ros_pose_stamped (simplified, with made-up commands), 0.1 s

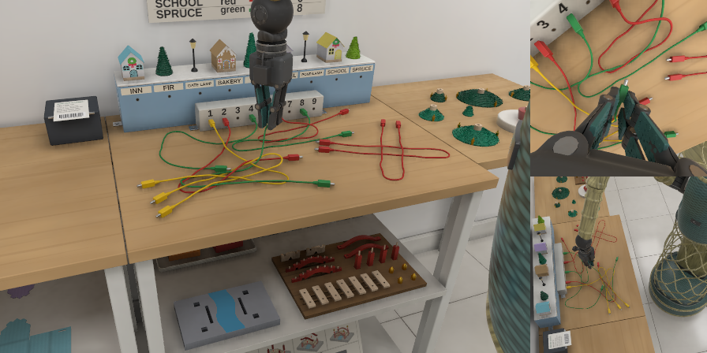R 666 -405 885, -2 0 -100, -100 1 2, 11. Camera 226 452 1299, 40 -76 -51, -88 -48 2
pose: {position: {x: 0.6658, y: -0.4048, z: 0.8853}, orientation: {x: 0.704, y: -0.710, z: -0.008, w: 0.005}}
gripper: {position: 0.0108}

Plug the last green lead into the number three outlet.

pose: {position: {x: 0.6990, y: -0.4177, z: 0.8829}, orientation: {x: 0.817, y: -0.577, z: -0.003, w: 0.005}}
gripper: {position: 0.0000}
